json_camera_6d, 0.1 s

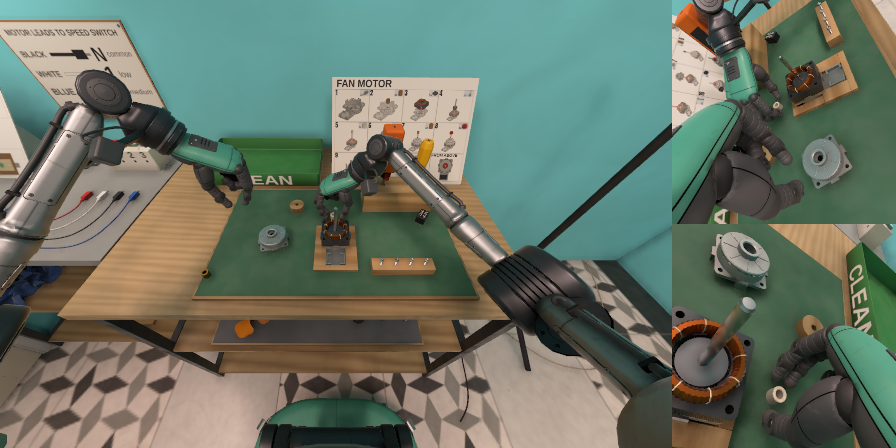R -5 -28 604, 0 67 74, -98 -16 14, 29, tips 15 25 124, 24 68 126, 6 69 126, -10 40 66, -21 39 60. L -201 -47 450, 0 67 74, -97 18 -17, 7, tips 15 -31 125, 16 -62 125, 7 -44 74, -10 -41 66, -22 -39 60. Base. Head 0 39. Camera 455, 0 -68 -74
{"right": {"position": [-0.005, -0.028, 0.604], "rotation": [-0.212, 0.723, -0.658, -0.977, -0.158, 0.141], "gripper": 0.029, "thumb": [0.015, 0.025, 0.124], "index": [0.024, 0.068, 0.126], "middle": [0.006, 0.069, 0.126], "ring": [-0.010, 0.040, 0.066], "little": [-0.021, 0.039, 0.060]}, "left": {"position": [-0.201, -0.047, 0.450], "rotation": [0.247, 0.722, -0.647, -0.969, 0.182, -0.168], "gripper": 0.007, "thumb": [0.015, -0.031, 0.125], "index": [0.016, -0.062, 0.125], "middle": [0.007, -0.044, 0.074], "ring": [-0.010, -0.041, 0.066], "little": [-0.022, -0.039, 0.060]}, "base": [0.000, 0.000, 0.000], "head": [0.002, 0.682]}

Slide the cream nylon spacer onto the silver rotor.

{"right": {"position": [-0.005, -0.028, 0.604], "rotation": [-0.212, 0.723, -0.657, -0.977, -0.158, 0.141], "gripper": 0.026, "thumb": [0.015, 0.028, 0.124], "index": [0.024, 0.065, 0.126], "middle": [0.006, 0.066, 0.126], "ring": [-0.010, 0.039, 0.066], "little": [-0.021, 0.039, 0.060]}, "left": {"position": [-0.201, -0.047, 0.450], "rotation": [0.247, 0.722, -0.646, -0.969, 0.182, -0.167], "gripper": 0.007, "thumb": [0.015, -0.031, 0.125], "index": [0.015, -0.062, 0.125], "middle": [0.007, -0.044, 0.074], "ring": [-0.010, -0.041, 0.066], "little": [-0.021, -0.039, 0.060]}, "base": [0.000, 0.000, 0.000], "head": [0.001, 0.682]}
